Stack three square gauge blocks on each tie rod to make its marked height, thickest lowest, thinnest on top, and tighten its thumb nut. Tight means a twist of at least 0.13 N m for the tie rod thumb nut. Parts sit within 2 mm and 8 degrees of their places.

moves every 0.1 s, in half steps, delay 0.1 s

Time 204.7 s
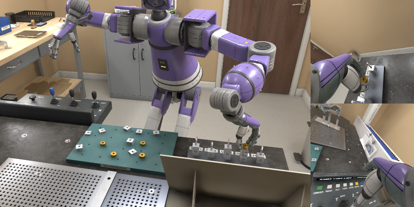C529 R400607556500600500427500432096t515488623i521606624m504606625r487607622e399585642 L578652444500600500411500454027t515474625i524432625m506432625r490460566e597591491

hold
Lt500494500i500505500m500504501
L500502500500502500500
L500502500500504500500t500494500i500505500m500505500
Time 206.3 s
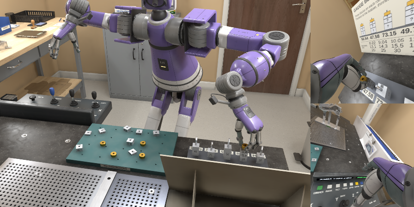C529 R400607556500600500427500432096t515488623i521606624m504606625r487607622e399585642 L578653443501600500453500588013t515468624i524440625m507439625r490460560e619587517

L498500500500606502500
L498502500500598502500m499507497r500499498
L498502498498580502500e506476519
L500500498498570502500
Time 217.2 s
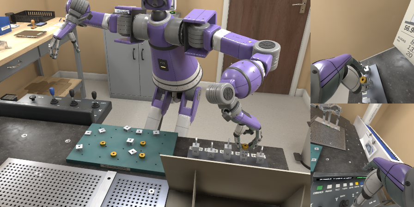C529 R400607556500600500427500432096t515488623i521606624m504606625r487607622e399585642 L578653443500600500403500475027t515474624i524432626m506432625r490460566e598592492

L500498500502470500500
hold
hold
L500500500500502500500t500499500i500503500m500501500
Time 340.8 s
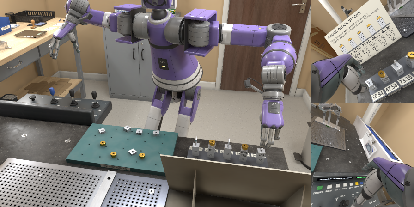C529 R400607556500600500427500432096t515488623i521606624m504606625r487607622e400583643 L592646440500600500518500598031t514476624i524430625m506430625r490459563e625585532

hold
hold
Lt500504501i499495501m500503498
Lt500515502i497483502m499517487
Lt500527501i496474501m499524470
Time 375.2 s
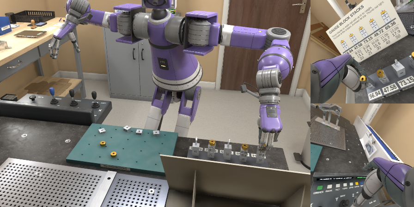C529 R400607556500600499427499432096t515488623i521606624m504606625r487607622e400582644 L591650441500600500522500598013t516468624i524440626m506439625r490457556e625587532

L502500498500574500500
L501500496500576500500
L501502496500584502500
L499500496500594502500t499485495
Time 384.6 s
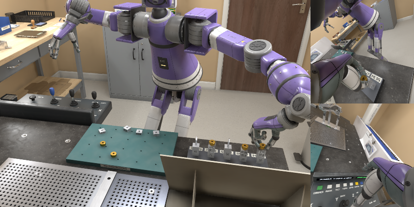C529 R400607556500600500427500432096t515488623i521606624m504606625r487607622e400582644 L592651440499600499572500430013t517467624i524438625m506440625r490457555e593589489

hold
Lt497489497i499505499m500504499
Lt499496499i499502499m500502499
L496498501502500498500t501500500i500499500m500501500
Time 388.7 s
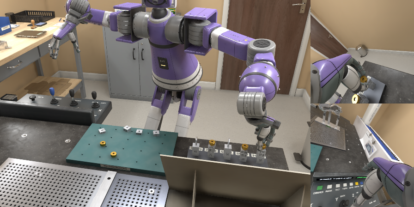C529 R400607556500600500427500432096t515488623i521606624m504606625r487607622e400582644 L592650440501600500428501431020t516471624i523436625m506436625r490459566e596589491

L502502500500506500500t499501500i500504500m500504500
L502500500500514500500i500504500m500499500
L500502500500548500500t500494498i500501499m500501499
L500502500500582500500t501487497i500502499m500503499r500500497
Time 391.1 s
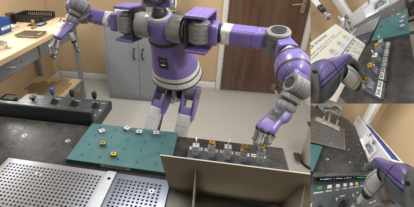C529 R400607556500600500427500432096t515488623i521606624m504606625r487607622e400582644 L592651441500600500592500538014t516468624i524440624m506439625r490458556e618586515

L499500496500602500500
L497500497502600500500t497487496i499505499r500499500
L497500497502602500500
L497500497502600498500
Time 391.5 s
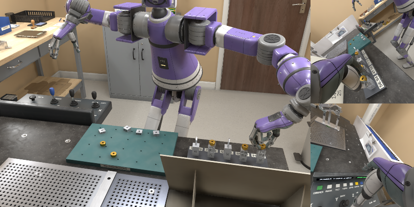C529 R400607556500600500427499432096t515488623i521606624m504606625r487607622e400582644 L592651440499600500593500463014t516467624i524439625m506439625r490457556e601589495

L495500497502568498500
L495498497502528500500
hold
hold
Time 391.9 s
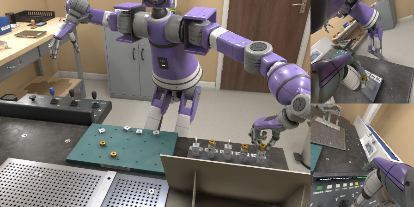C529 R400607556500600500427500432096t515488623i521606624m504606625r487607622e400582644 L592651440499600500571501430014t516467624i524439625m506438625r490457556e592591489

L500500500500500500500
hold
L498500498
hold
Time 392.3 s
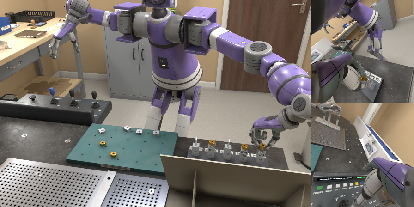C529 R400607556500600500427500432096t515488623i521606624m504606625r487607622e400582644 L592651440499600500571501430014t515467624i524439625m506438625r490457556e593591489

Lt498488496
Lt499494498i500502499m500503498
L495498497502498498500t500501500i500499500m500499500
L495498497502496498500
L496498499500494500500t500501500i500498500m500498500
L498500498500466500500t499502500i500498500m500498500
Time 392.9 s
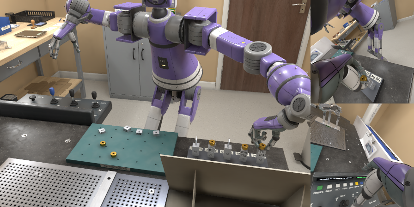C529 R400607556500600500427500432096t515488623i521606624m504606625r487607622e400582644 L591651440500600500572500431017t516469624i524437625m506437625r490457556e593591489

L500500500500428500500t499503500i500497500m500496500
L502500502500404500500t499505500i499495500m500496500r500502504
L502498502500398500500t500504500i500497500r500503506
L500498502500398500500t500502500i500498500r500503507
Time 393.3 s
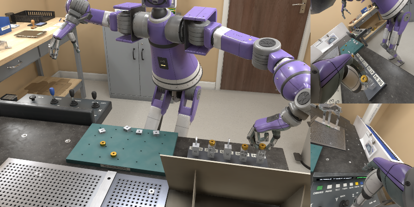C529 R400607556500600500427500432096t515488623i521606624m504606625r487607622e400582644 L591651440501600500598500479025t515473624i524433625m506433625r490458558e610588504

L500498502500398502500r500501506
L500498502498400502500r500500504e554478589
L500500502498398500500
L500500502498408500500r500500501
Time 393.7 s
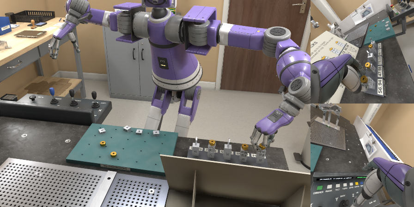C529 R400607556500600500427500432096t515488623i521606624m504606625r487607622e400582644 L591651440501600501585499552027t515474624i524432625m506432625r490460565e621583522

L500498500498422502500
L498498500498434502500
L498500500498440500500
L500500500500438500500e502484508
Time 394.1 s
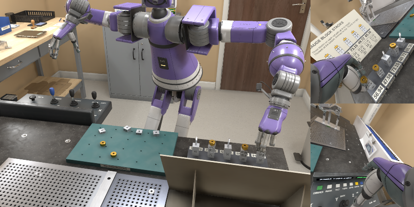C529 R400607556500600500427500432096t515488623i521606624m504606625r487607622e400582644 L591651440500600500543500590027t515474624i524432625m506432625r490460566e623577528

L498500500500440500500
L500500500500438500500e502518502
L500500500500426500500e501534494
L500498498498408500500
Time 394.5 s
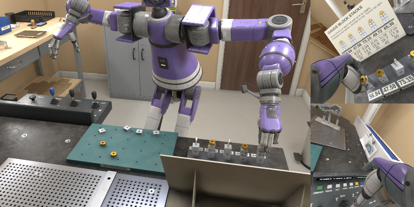C529 R400608556500600500427500432096t515488623i521606624m504606625r487607622e400582644 L591651441500600501498499600027t515474624i524432625m506432625r490460566e624580528

L500498498498398498500
L502500498500396498500
L502502498502398498500
L500500500502398500500
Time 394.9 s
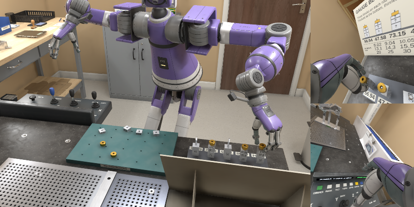C529 R400607556500600500427500432096t515488623i521606624m504606625r487607622e400582644 L591651440499600499429500571027t515474624i524432625m506432625r490460566e618584515

L498502502502398500500
L498502502502396500500
L498502500504398499500e443516435
L498502500504396499500
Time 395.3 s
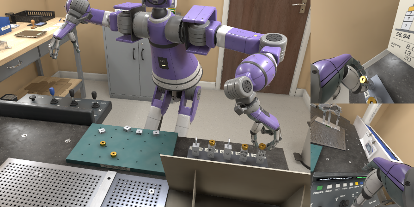C529 R400607556500600500427500432096t515488623i521606624m504606625r487607622e400582644 L591651440500600498400500501027t515474624i524432625m506432625r490460566e607589500

L500498500502396500500
L498502502502400500500e448500456
L498500502502434500500
hold
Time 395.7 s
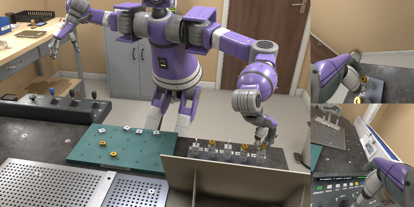C529 R400607556500600500427500432096t515488623i521606624m504606625r487607622e400582644 L591651440500600500425500433027t515474624i524432625m506432625r490460566e596590491

L500500500500496500500
hold
Lt500498500i500501500m500501500
Lt500495500i500504500m500504500
L502502502500502500500t500495500
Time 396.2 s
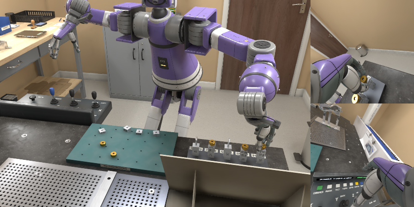C529 R400607556500600500427500432096t515488623i521606624m504606625r487607622e400582644 L591650440500600500429500430026t515474624i524433625m506433625r490460566e596590491

L502502502500504500500t500495500i500505500m500504500
L500500500500506500500t500496500i500505500m500504500
L500500500500506500500t500501500i500505500m500504500
L502502502500510500500t500499499i500501500m500499500
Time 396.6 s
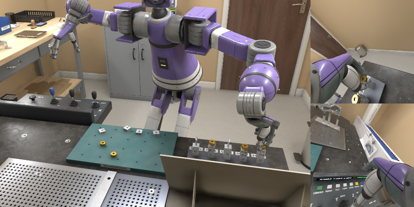C529 R400607556500600500427500432096t515488623i521606624m504606625r487607622e400582644 L591651440501600500427500432017t515469625i524438626m506437625r490460566e597590491

L502502500500540500500t500493498i499502499m500501499
L500500500500576500500t501486496i499503498m500503498r500500497
L500500500500598500500t501484496i499506498m499506498
L500500502500602500500t501486496i499506498r500500497
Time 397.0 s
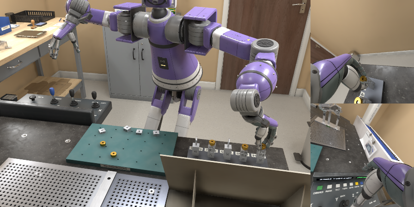C529 R400607556500600500427500432096t515488623i521606624m504606625r487607622e400582644 L591651440500600500406500466015t516468624i524439625m506438625r490460564e604589497

L502500502500602500500t500487496m500506498r500500497
L502500500500600500500
L502500500500600500500t499487496r500500497
L502500500500602500500r500499497e551486577
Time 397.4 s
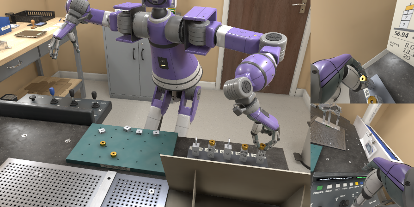C529 R400607556500600500427500432096t515488623i521606624m504606625r487607622e400582644 L591651440501600500409500541014t516468624i524440625m506438625r490460561e615586511

L502500500500604502500
L502500500500602502500e539492578
L502500500498598502500t499487496r500499498
L502500500498598502500
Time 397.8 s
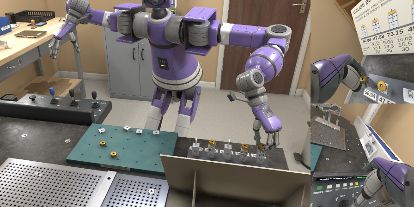C529 R400607556500600499427499432096t515488623i521606624m504606625r487607622e400581644 L591651441501600501463500593014t516468624i524440625m506438625r490459558e623584526

L502500500500588502500e507472525
L502500498498572502500r500499499
L502500498498564502500
L502498498498564502500
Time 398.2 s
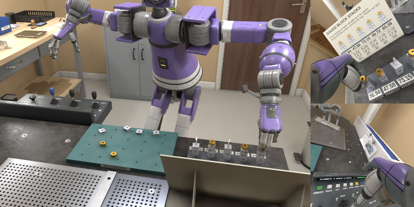C529 R400607556500600500427500432096t515488623i521606624m504606625r487607622e400582644 L591651441500600500525500597014t515467624i524440625m506438625r490457556e624580530

L501500496500564500500
L501500496500564500500
L499500496500572502500
L499500496500588502500
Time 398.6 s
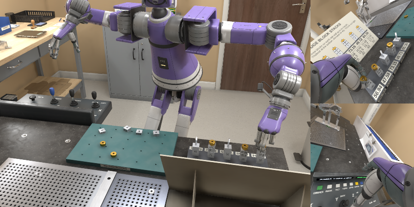C529 R400607556500600500427500432096t515488623i521606624m504606625r487607622e400582644 L592651441500600500568500573014t516468624i524440625m506438625r490457556e622583525

L499498496500598500500
L497498497500602500500
L497498497500604500500t498487496
L497500497500604500500
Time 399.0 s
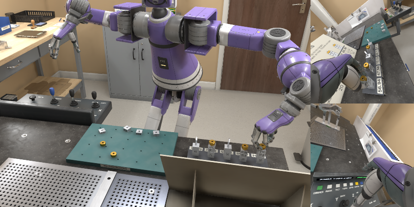C529 R400607556500600500427500432096t515488623i521606624m504606625r487607622e400582644 L592651441500600500600500508014t516468624i524440625m506438625r490457556e612587507

L497500497502600500500
L495500497502602500500e401512411
L495498497502584500500
L495496497502544498500
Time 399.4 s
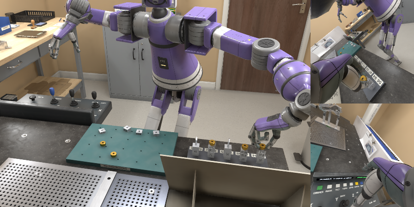C529 R400607556500600500427500432096t515488623i521606624m504606625r487607622e400582644 L592651440499600500578501438014t516468624i524439625m507439625r490457556e594590490

hold
L496498499502502498500
Lt497488496
hold
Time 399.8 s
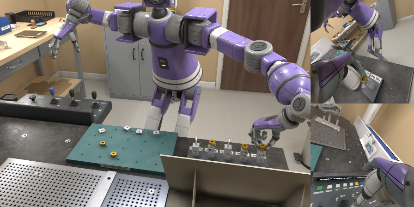C529 R400607556500600500427499432096t515488623i521606624m504606625r487607622e400582644 L592651440500600500571500430014t516467624i524439625m507438625r490457556e593590489

L498500500500500500500
hold
hold
hold
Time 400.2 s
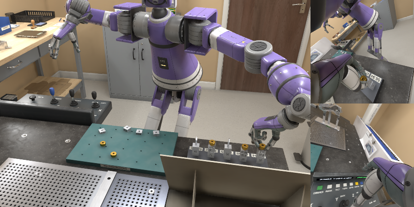C529 R400607556500600500427500432096t515488623i521606624m504606625r487607622e400582644 L592651440499600500571500430014t515468624i524440625m507438625r490457556e593590489

L496498499t498492497i499503499m500504498
L495498497502498498500t500498500i500501500m500501500
L495498497502494500500t500501500i500499500m500499500
L496498499500484500500t500501500i500499500m500498500
L498498498500450498500t499501500i500498500m500498500
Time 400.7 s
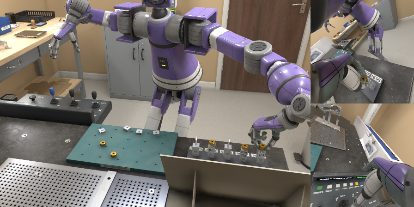C529 R400607556500600500427500432096t515488623i521606624m504606625r487607622e400582644 L591651440500600500575500434017t516470625i524438625m507438625r490457556e594590490

L500498500500412500500t499502500i500498500m500497500
L502498502500394500500t499503500i500496500m500497500
L503498503500392500500i500497500
L500498502500392502500t500502500m500498500r500501502
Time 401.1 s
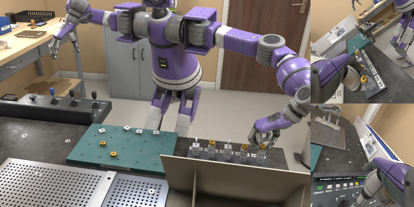C529 R400607556500600500427500432096t515488623i521606624m504606625r487607622e400582644 L591651440501600500600499501024t515473625i524434625m507434625r490457556e613587507

L500498502500392502500i500499500r500501505e561484595
L502500502500396502500i500499500m500499500r500503506
L502500502498406500500r500502506
L500500502498416500500r500501505e518460547
